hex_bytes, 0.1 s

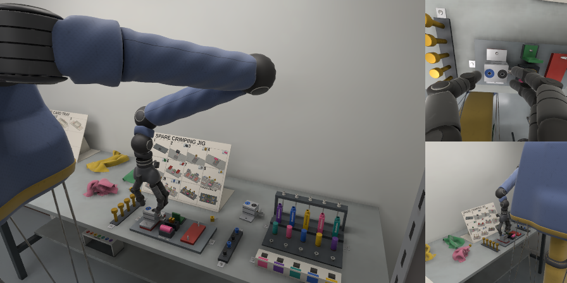R -263 644 922, 1 100 0, 91 -1 -42, 60, tips 0 -42 176, 15 41 178, -15 41 178. Base. Camera 1543, -1 38 92, 100 3 0

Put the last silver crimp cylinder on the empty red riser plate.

80080080080080080099D800800800800800800800800800800800800
